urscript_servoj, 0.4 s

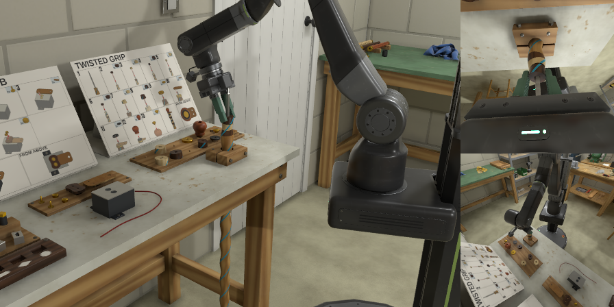R joints 8 40 79 6 84 12, 484 -105 130, -39 16 -91, -39 -92 0, 30. Torso joints 422. Base. Camera 169 1306 600, 20 -91 -37, -98 -22 2
servoj([0.1465, 0.7064, 1.3860, 0.1034, 1.4729, 0.2176])
rq_move(185)
set_torso([0.422])
set_base([0.000, 0.000, 0.0000])

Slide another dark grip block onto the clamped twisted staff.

servoj([0.1466, 0.7085, 1.3870, 0.1037, 1.4697, 0.2174])
rq_move(155)
